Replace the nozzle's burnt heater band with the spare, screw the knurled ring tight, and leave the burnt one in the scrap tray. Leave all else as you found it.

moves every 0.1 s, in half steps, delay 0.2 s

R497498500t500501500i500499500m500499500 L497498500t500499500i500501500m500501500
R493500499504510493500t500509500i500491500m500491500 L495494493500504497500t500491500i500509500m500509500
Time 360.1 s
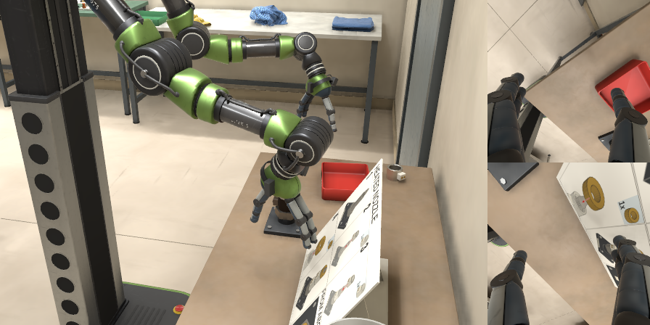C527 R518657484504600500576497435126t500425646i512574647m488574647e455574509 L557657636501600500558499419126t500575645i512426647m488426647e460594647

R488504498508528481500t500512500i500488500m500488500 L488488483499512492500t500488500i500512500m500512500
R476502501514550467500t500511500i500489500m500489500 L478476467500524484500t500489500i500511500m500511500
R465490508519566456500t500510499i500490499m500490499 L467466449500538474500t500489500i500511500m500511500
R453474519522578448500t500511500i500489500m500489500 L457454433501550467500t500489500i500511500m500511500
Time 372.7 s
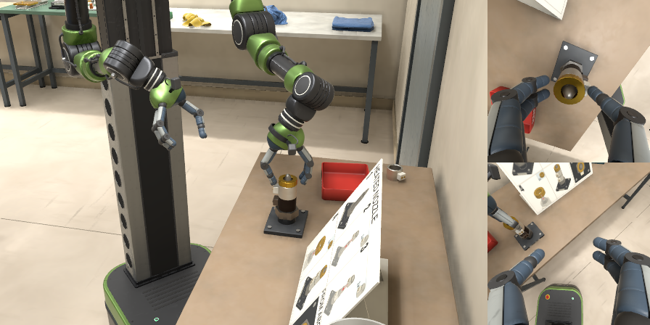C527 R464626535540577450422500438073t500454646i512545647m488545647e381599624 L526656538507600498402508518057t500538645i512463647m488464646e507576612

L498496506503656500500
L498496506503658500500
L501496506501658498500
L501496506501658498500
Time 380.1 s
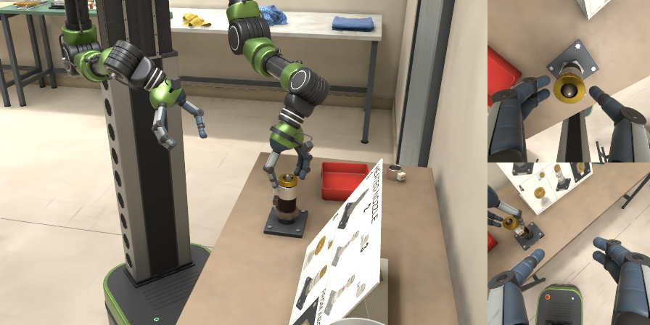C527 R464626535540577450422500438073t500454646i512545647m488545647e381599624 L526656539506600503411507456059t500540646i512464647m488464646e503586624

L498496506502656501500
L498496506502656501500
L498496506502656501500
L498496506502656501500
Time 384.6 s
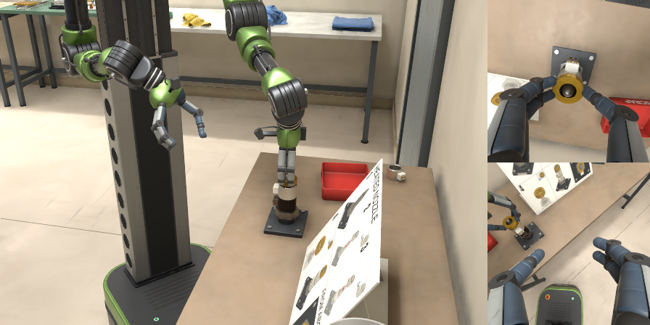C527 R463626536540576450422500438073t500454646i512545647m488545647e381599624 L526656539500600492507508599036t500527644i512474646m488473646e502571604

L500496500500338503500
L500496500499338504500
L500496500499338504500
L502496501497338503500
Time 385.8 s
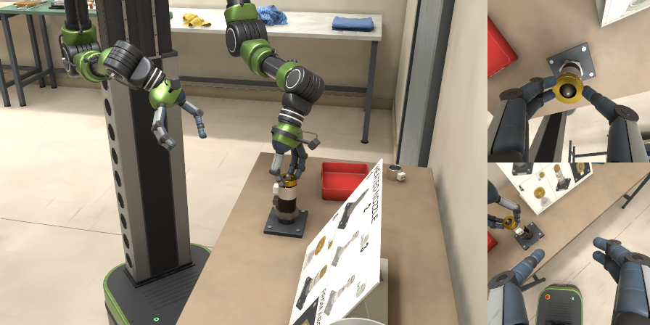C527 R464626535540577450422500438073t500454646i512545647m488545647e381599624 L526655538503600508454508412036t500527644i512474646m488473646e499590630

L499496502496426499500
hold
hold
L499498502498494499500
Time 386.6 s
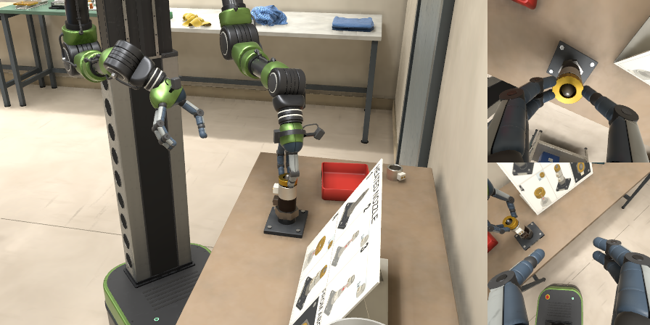C527 R464626536540577450422500438073t500454646i512545647m488545647e381599624 L526655538498600506515506401036t500527644i512474646m488473646e495592634

Lt500492498i500506499m500507499
L497498503498516499500t500501500i500499500m500499500
L496498502500540500500t500502500i500498500m500498500
L497498503500580500500t500502500i500497500m500497500
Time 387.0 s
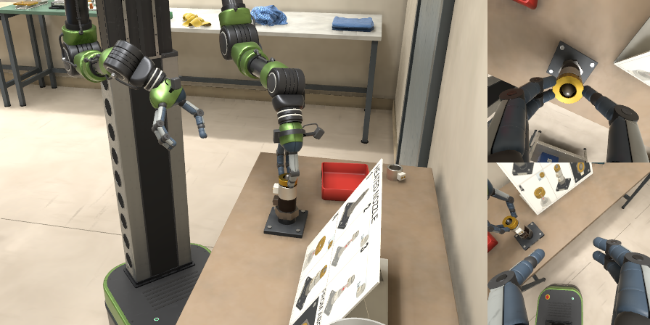C527 R464626535540577450422500438073t500454646i512545647m488545647e381599624 L526655539499600506514506401039t500529645i512473646m488472647e495592634

L497498503500614500500t500503500i500496500m500496500
L497500503500640500500t500507500i500492500m500493500
L499498502499652502500t500508500
L497498500497656503500t500505500
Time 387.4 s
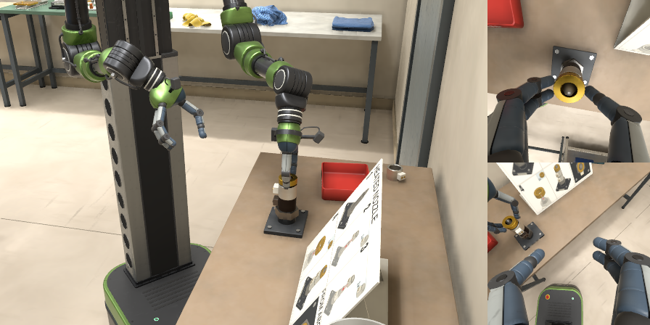C527 R464626535540577450422500438073t500454646i512545647m488545647e381599624 L526655539502600507474507404046t500532645i512470646m488469647e497591633

L497496500497658503500t500501500m500498500
L497496500497658503500
L499496502499658502500m500499500
L497496503500656503500
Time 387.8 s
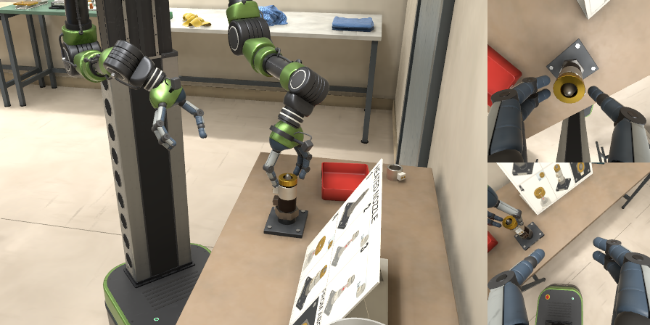C527 R464626535540577450422500438073t500454646i512545647m488545647e381599624 L526655539507600502406507466057t500538645i512464646m488464646e504584622

L498496506502656501500
L498496506502656501500
L498496506502656501500
L499494504503658500500
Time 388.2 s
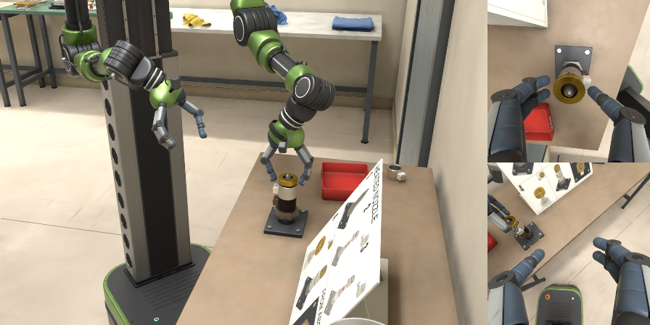C527 R464626535540577450422500438073t500454646i512545647m488545647e381599624 L526655539506600496408507538057t500538645i512464646m488464646e507577613

L499496504503658500500
L499496504501658498500
L499496504501656498500
L501496506501656498500
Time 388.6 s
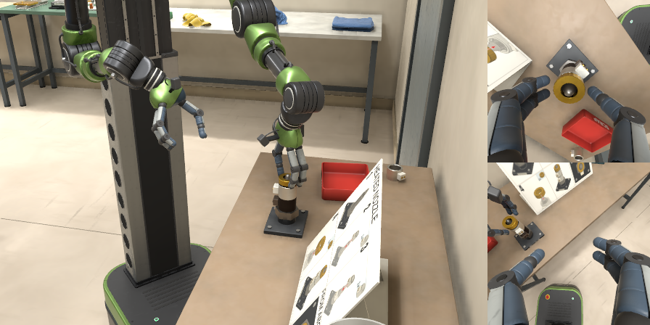C527 R464626535540577450422500438073t500454646i512545647m488545647e381599624 L526655539501600493468507594057t500538645i512464646m488464646e505569604

L502496504500656497500
L502498504500658497500
L502498504500658497500
L502498501498658496500
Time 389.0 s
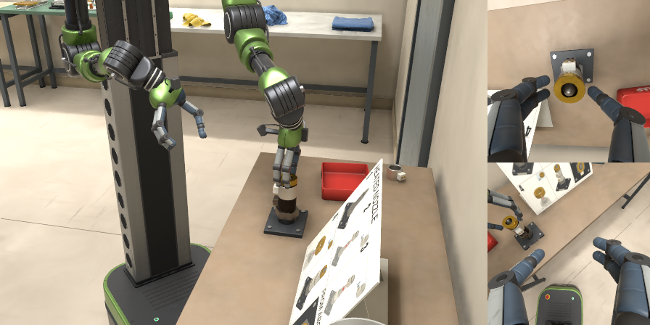C527 R463626535540577450422500438073t500454646i512545647m488545647e381599624 L526655539494600494558508581057t500538645i512464646m488464646e498576609

L502498501498658496500
L502498501498658496500
L502498501498658496500
L502498501497656497500
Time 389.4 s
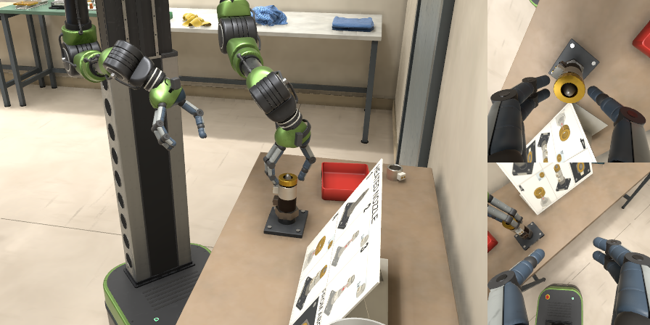C527 R464626535540577450422500438073t500454646i512545647m488545647e381599624 L526655539492600499598508520057t500538645i512464646m488464646e494583618

L502498501496652499500
L503498500496636499500
L501498498494610498500
L501496498494572498500
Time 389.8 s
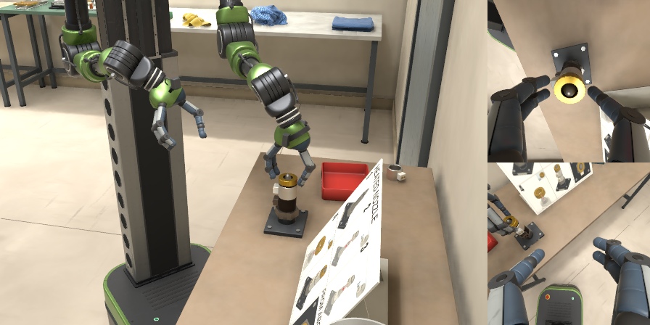C527 R464626535540577450422500438073t500454646i512545647m488545647e381599624 L526655539494600506580508440057t500538645i512464646m488464646e493590629

L500498500496538499500
hold
hold
hold
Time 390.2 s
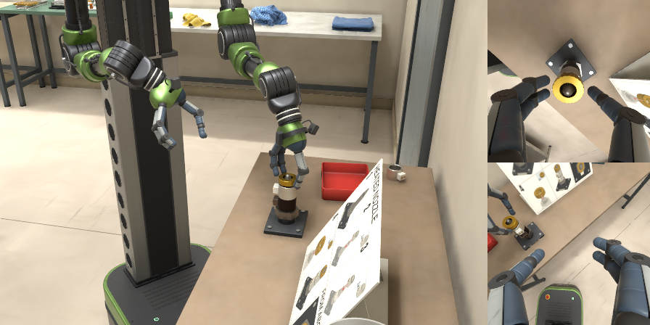C527 R464626535540577450422500438073t500454646i512545647m488545647e381599624 L526655539497600505550506414057t500538645i512464646m488464646e494592633

hold
L500498503500498500500t500496500i500504500m500504500
L500496503500494500500t500488500i500512500m500512500
L500496503500484500500
L499498502500470500500t500493499i500506499m500506499
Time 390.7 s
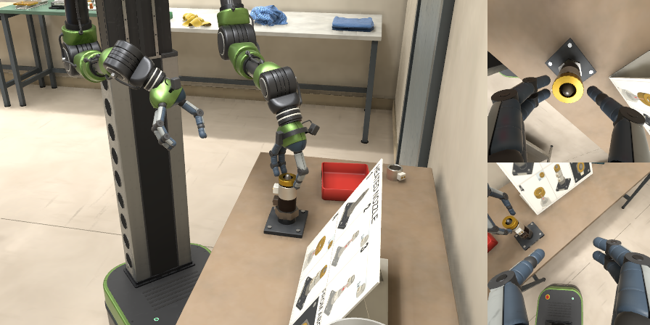C527 R464626535540577450422500438073t500454646i512545647m488545647e381599624 L526655539497600505550506413053t500536645i512466646m488466647e494592634

L500498503500444500500t500483494i500512496m500513496
L499498504500416500500t500471488i500521493m500522493
L499498504502384501500t500469487i500523492m500523492
L499496504500360500500t500469487i500525492m500525492
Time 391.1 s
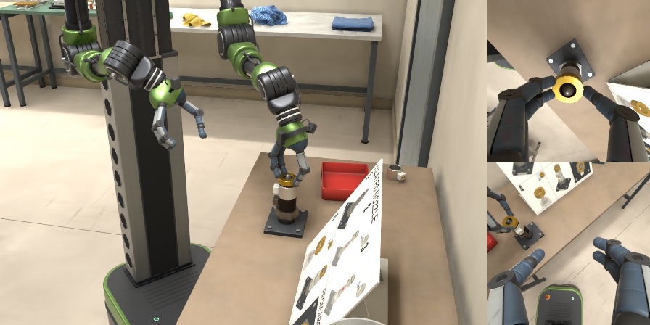C527 R464626535540577450422500438073t500454646i512545647m488545647e381599624 L526655539495600505565506424038t500528645i512473646m488473646e493592633

L499496504501346498500m500524492
L498496506501340498500
L499496504501338498500
L499496504501338498500
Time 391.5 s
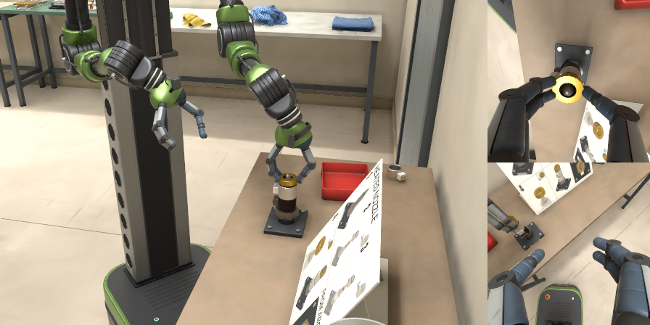C527 R464626535540577450422500438073t500454646i512545647m488545647e381599624 L526655539492600500599508487036t500527644i512474646m488474646e493589626

L497496503503338500500
L497496503503338500500
L497496503504338501500
L497496503504338501500
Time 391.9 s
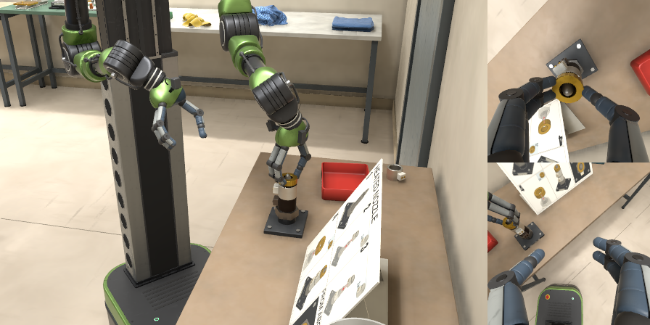C527 R464626536540576450422500438073t500454646i512545647m488545647e381599624 L526655539495600494574508567036t500527644i512474646m488474646e496581614

L497496503503340503500
L497496503502338501500
L496496502500338503500
L497496500500338503500
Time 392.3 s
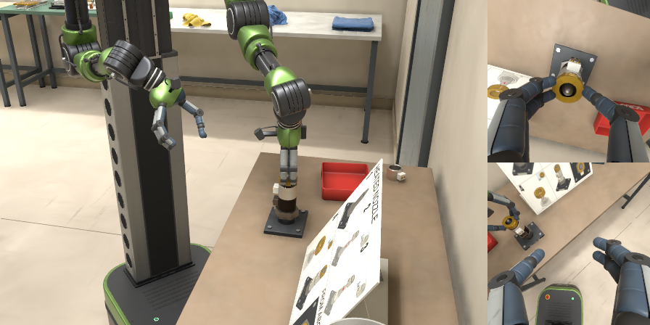C527 R464626536540577450422500438073t500454646i512545647m488545647e381599624 L526655539502600493485507599036t500527644i512474646m488474646e503569604

L497496500500338503500
L498496499500338503500
L500496500499338504500
L500496500497338503500
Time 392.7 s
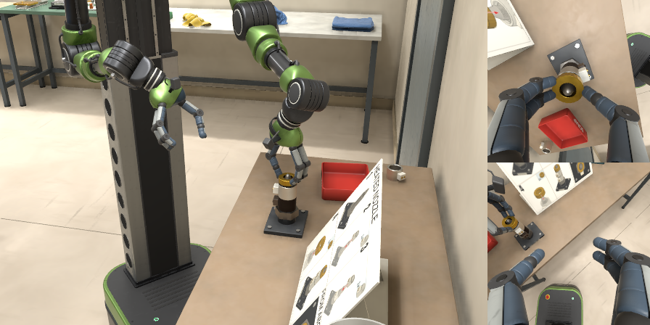C527 R463626535540577450422500438073t500454646i512545647m488545647e381599624 L526655539506600496421507561036t500527644i512474646m488474646e506571607

L500498500497338503500
L500498500497336503500
L502498501497336503500
L502496501497336500500
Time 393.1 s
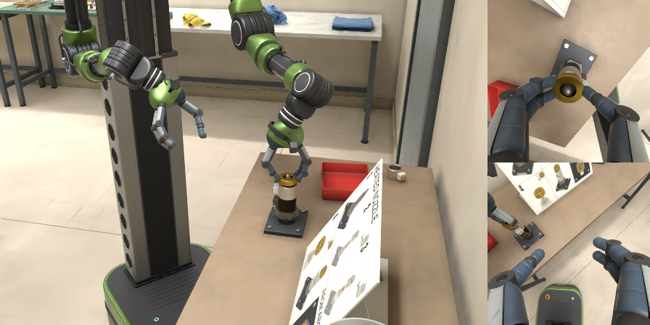C527 R463626535540577450422500438073t500454646i512545647m488545647e381599624 L526655539507600502402507479036t500527644i512474646m488474646e505581618

L502498501497338500500
L502498501497342500500
L502496501496360499500
L500496503496386499500
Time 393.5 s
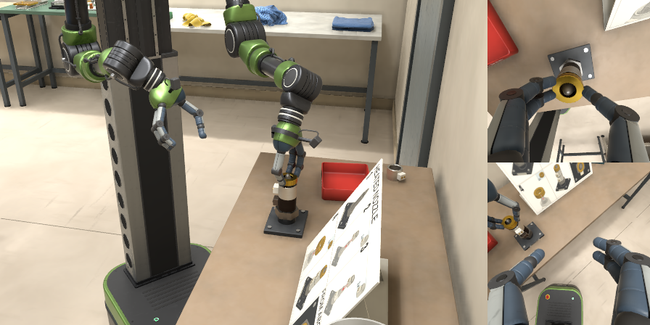C527 R463626535540577450422500438073t500454646i512545647m488545647e381599624 L526655538502600508463508407036t500528644i512474646m488474646e499590631

L500492503496424499500
L500488503
hold
hold
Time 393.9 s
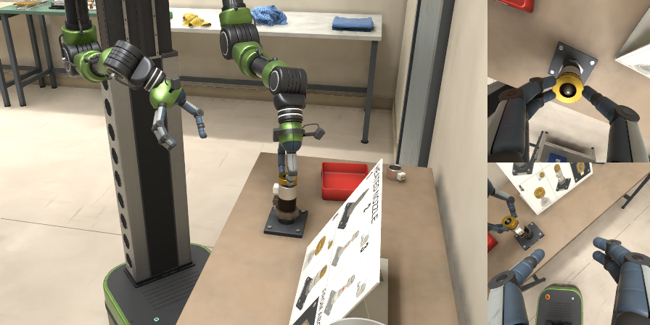C527 R464626535540577450422500438073t500454646i512545647m488545647e381599624 L526654539498600506511507401036t500527644i512474646m488474646e496592634

hold
hold
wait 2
L499478502
L499460507
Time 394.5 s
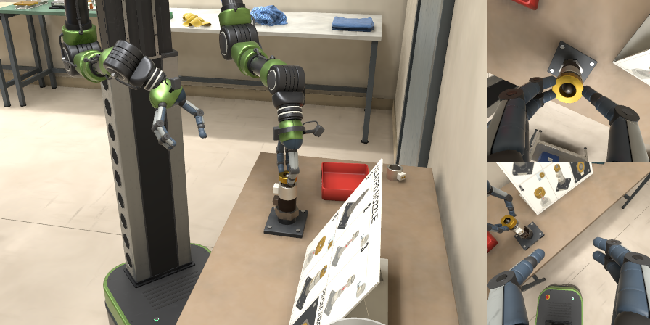C527 R464626535540577450422500438073t500454646i512545647m488545647e381599624 L526653539498600506515506401036t500527644i512474646m488474646e495592634

L505448535
L511452571
L517466608
L521480634i500526490
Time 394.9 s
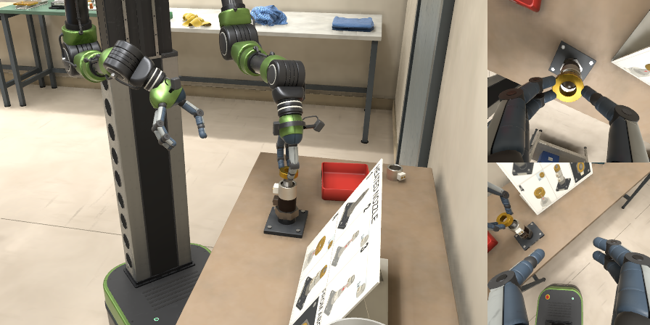C527 R464626535540577450422500438073t500454646i512545647m488545647e381599624 L526648541499600506515506401035t500527644i512473646m488475646e494594638

L524490650
L526494654
L524496650
L522498640
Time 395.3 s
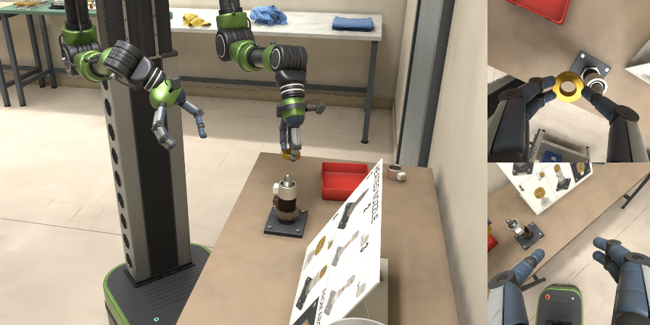C527 R464626536540577450422500438073t500454646i512545647m488545647e381599624 L529645558499600505515505401035t500527644i512473646m488475646e491598650

L517498615
L513498588
L508498553
L503498528
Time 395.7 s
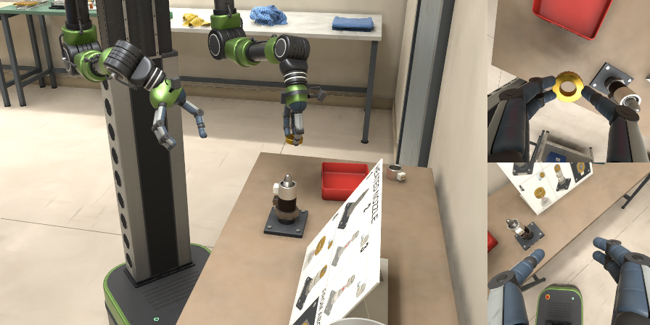C527 R464626536540577450422500438073t500454646i512545647m488545647e381599624 L533645580498600505515505401035t500527644i512473646m488475646e485600666

hold
hold
hold
hold
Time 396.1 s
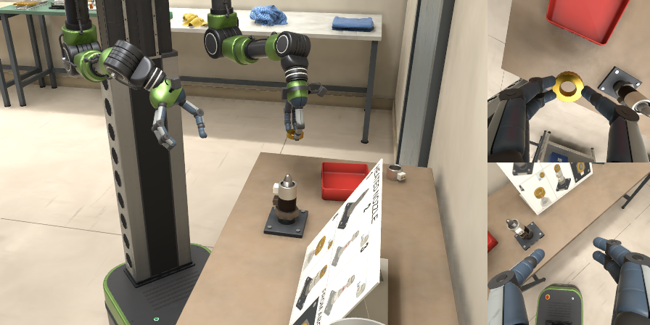C527 R464626536540577450422500438073t500454646i512545647m488545647e381600624 L534645586498600505515506401035t500527644i512473646m488475646e482601670

R497508503e500510500 L499508502e501510498
R497524503e500526500 L499524502e501526498
R499544502e500542500 L499544502e500542500
R499560502e500552500 L499560502e500552500
R499566502e500556500 L499564502e500556500
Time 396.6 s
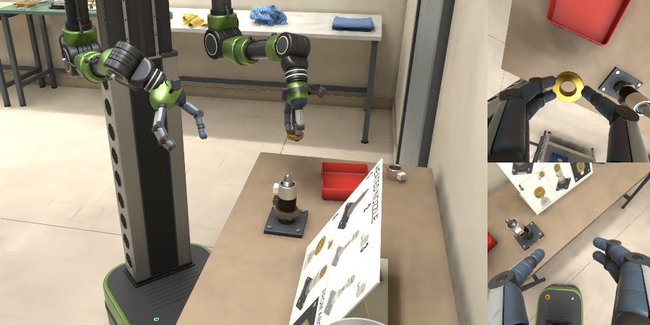C527 R464627536540577450422500438073t500454646i512545647m488545647e381601624 L534646587498600506515506401035t500527644i512473646m488475646e482602670

R499562502e500558500 L499562502e500558500
R499558502e500558500 L499558502e500558500
R499554502e501558498 L499552502e501558498
R499542502e503558497 L499542502e501556498
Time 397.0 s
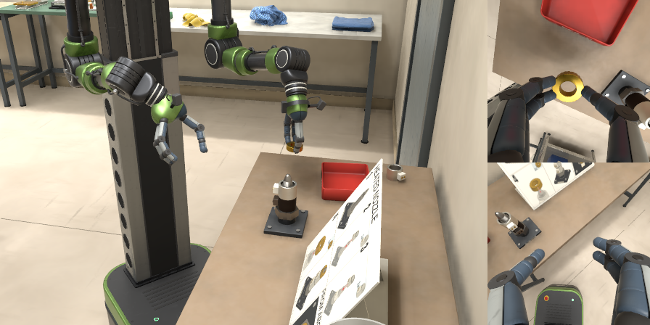C527 R464638536540577450422500438073t500454646i512545647m488545647e381611624 L534657586498600506515506401035t500527644i512473646m488475646e482612670

R499526502 Lt500471488
L499510502
hold
hold
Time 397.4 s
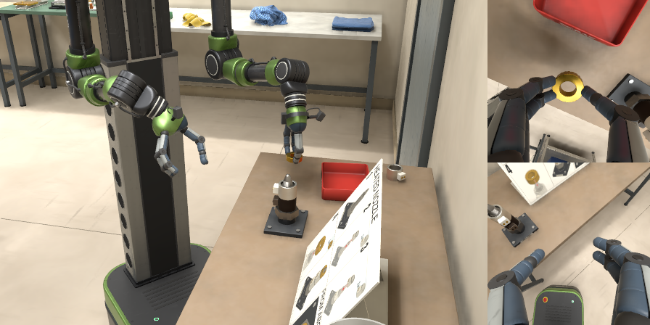C527 R464644536540577450422500438073t500454646i512545647m488545647e381618624 L534663587498600506515506401035t500527644i512473646m488475646e482619670

R502500504 L497502503
R518500507500494500500 L497518503
R539502509500488500500 L497542503
R574504514500480500500 L497574500
R604506519500472500500 L497598500
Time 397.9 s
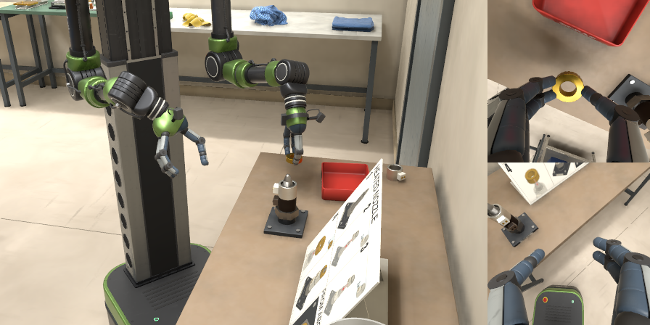C527 R464645536540577450422500437073t500454646i512545647m488545647e381618623 L534664587498600506515506401035t500527644i512473646m488475646e482619670

R629506523500466500500 L497600500
R642506526500462500500 L497588503
R648506529500460500500 L497564503
R648506529501458498500 L497544503
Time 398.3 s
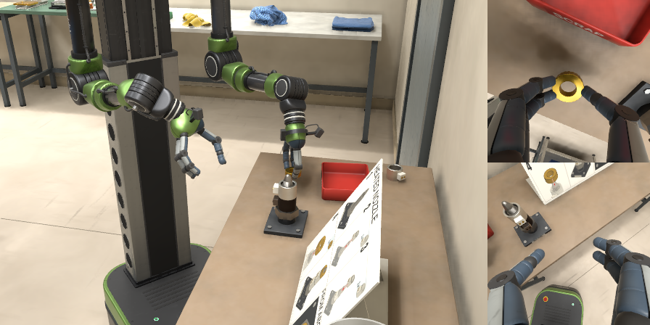C527 R478646538546577455431500428073t500454646i512545647m488545647e386619615 L534677586498600506515506401035t500527644i512473646m488475646e482619671

R643510525501460498500 L499526502
R633514521501462498500
R605522511
R574528501498484499500
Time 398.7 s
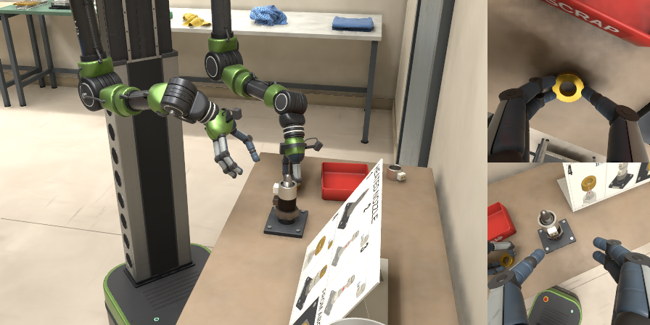C527 R502647542554577466448500415073t500454646i512545647m488545647e398619603 L534686587498600506515506401035t500527644i512473646m488475646e482619671

R541522498
hold
R506504499
hold
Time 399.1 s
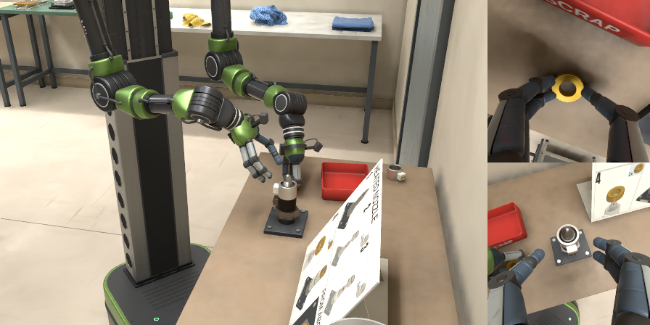C527 R516651543558577473458500409073t500454646i512545647m488545647e409616596 L534687587499600506515506401035t500526644i512473646m488475646e482619671

hold
Lt500472490i500527490
R500500500t500504500i500496500m500496500 Lt500478493i500521493m500518495
R508512496t500505500i500495500m500495500 Lt500493498i500507498m500506498
R519524492t500505500i500495500m500495500 L499500502t500501500i500499500m500499500
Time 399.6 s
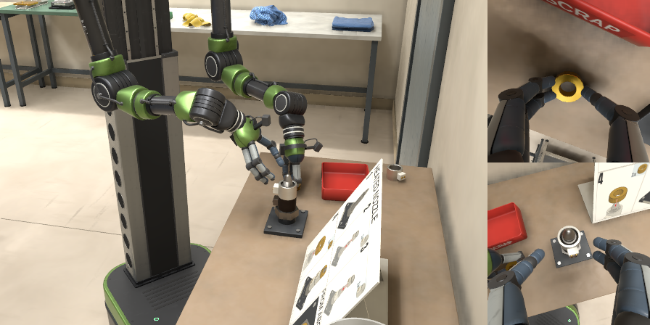C527 R517652543559576473458500409073t500454646i512545647m488545647e409616596 L534687587499600505515506401035t500526644i512473646m488475646e482619671

R529536487t500505500i500495500m500495500 Lt500502500i500498500m500498500
R533542486t500505500i500495500m500495500 L500498503t500503500i500497500m500497500
R533540486t500505500i500495500m500495500 Lt500504500i500497500m500497500
R527536489t500505500i500495500m500495500 Lt500514501i500488500m500486500
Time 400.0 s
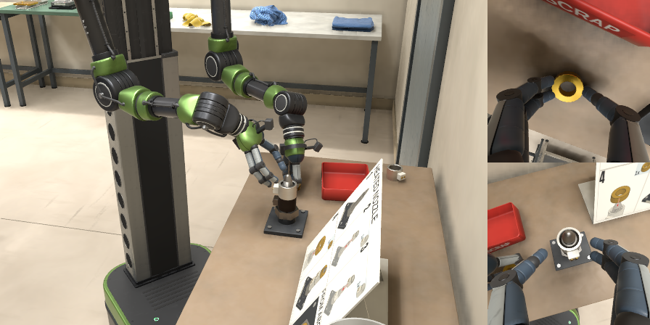C527 R519655542559576473458500409063t500459646i512539647m488539647e411615594 L534687586498600506515506401039t500528644i512470646m488473646e482620671

R519526492t500505500i500495500m500495500 Lt500521501i500486500m500484500
R509516495t500505500i500495500m500495500 Lt500522501
R504508498t500505500i500495500m500495500 Lt500517500i500494500
R501502498t500505500i500495500m500495500 Lt500511499
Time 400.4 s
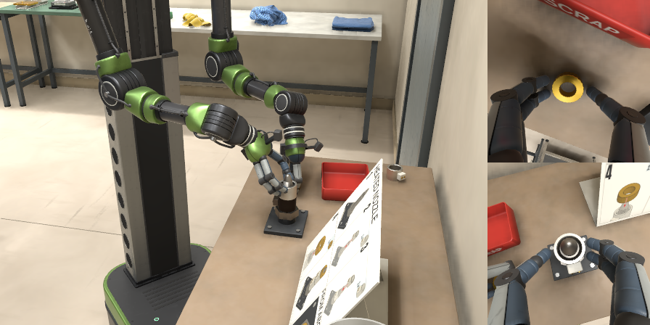C527 R524661540559576473458499409051t500465646i512534647m488534647e415613591 L534686587498600506515506401061t500539645i512461646m488462646e482619671

Rt500505500i500495500m500495500 Lt500506499
Rt500502500i500499500m500500499 Lt500502500
Rt500512497i500491498m500491498 Lt500498501
Rt500524491i500482495m500481495 L497498500t500496501
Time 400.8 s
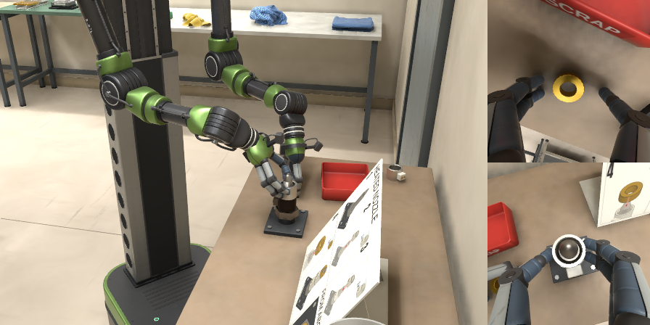C527 R525662539559576473458500409042t500470646i512529647m488529647e416613591 L534686587498600505515506401084t500556644i512455646m488455646e482619671

Rt500533485i500474491m500474491 L497488500t500494501
R499496502t500531486m500474491 L497476497t500493501
R499478502i500473491m500473491 L495456491t500493500
R497458500m500472491 L491444482500502497500t500495500
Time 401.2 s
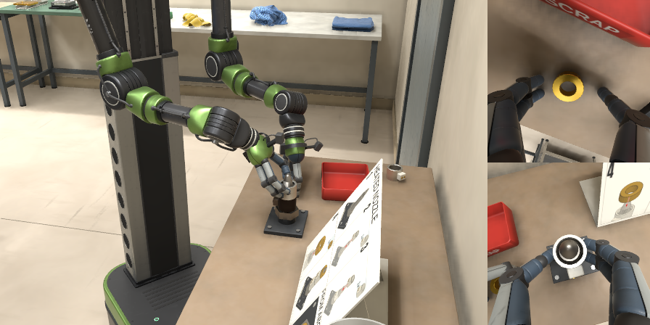C527 R525662540559576473458499409038t500474644i512528647m488529646e416613591 L534686587498600506515506401080t500552645i512455646m488455646e482619671

R497432500 L486442473495518491500
R497414500 L481450466490534481500
R491404495 L476456454486550473500
R481408485500496500500 L472456443483558468500
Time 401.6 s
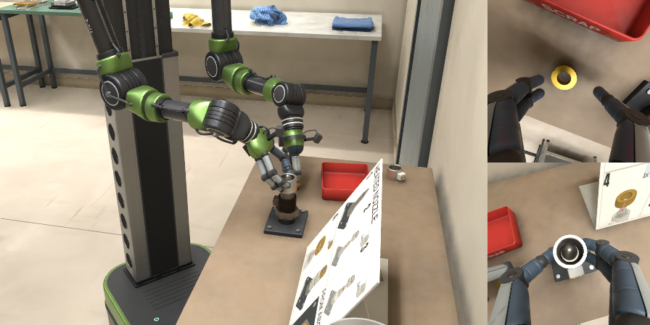C527 R525654539559576473458500409038t500474644i512528647m488529646e416613591 L532677583503600504508503400074t500546645i512455646m488455646e482619671

R456442456500486500500 L467454434481562466500
R431482427500476500500 L465454429480564465500
R413522402500468500500 L465454429480564465500
R407544392501466498500 L465454429480564465500
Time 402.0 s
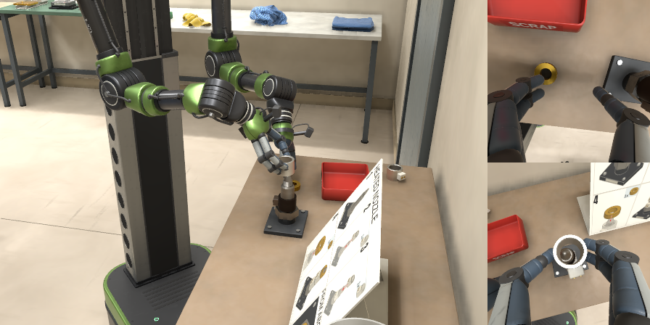C527 R522644536560576475462499408038t500474644i512528647m488529646e416613589 L529671574518598493480496402074t500546645i512455646m488455646e481619672

R407554390500464500500 L465454429480564465500
R407560390502464501500 L465456429480564465500
R412558393502466501500 L468456432480564465500
R417556400502468501500 L473460436480562468500
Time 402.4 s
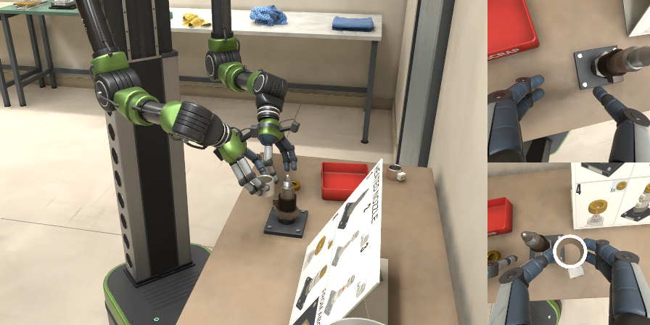C527 R508651519563576486479500402038t500474644i512528647m488529646e415610579 L524664563531592474447494415074t500546645i512455646m488455646e482619671

R430544419500474500500 L480474442483552473500
R446532440499480502500 L486490447487540479500
R467518465499488502500 L496504458492524488500
L503512471495512493500
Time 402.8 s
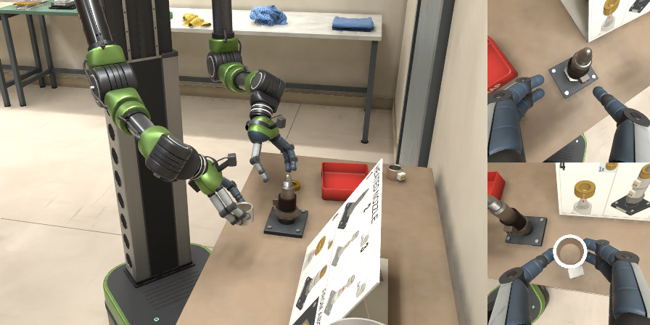C527 R496659504565576498496500400038t500474644i512528647m488529646e417601563 L520658552534582455422498437074t500546645i512455646m488455646e483619669

L504512485
hold
hold
hold
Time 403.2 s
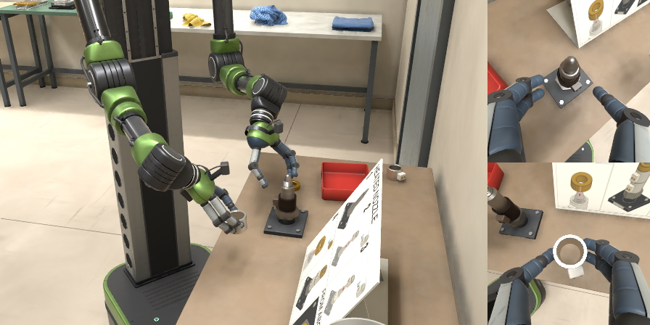C527 R493661501565576500500500400038t500474644i512528647m488529646e417597557 L520660547534580450418500443074t500546645i512455646m488455646e484619665

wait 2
L505512494t500495500i500505500m500506500
L513526485
L518540476t500495500i500505500
L520546473t500495500i500505500m500505500
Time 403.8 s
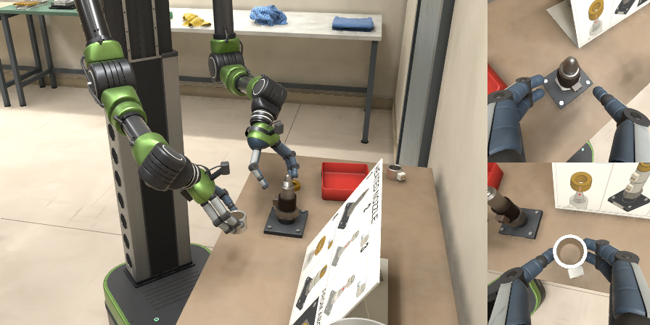C527 R493661501564577500500500400038t500474644i512528647m488529646e418597557 L521661546534580450418500443069t500544645i512457646m488458646e485619664

L517544473t500495500i500505500m500505500
L515538479t500495500i500505500m500505500
Rt500529488i500472490 L510528485t500495500i500505500m500505500
L508518491t500495500i500505500m500505500
